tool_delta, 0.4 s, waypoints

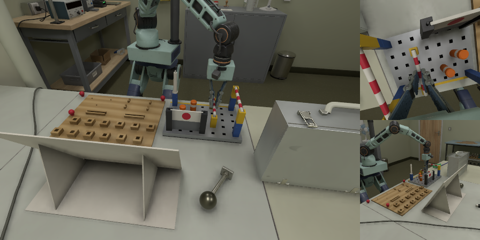R 161 440 667, 0 100 0, -99 0 10, 10. Base. Camera 533, 2 63 78, 100 -3 0

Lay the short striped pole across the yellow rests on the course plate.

R500500510500501501490 B500500500
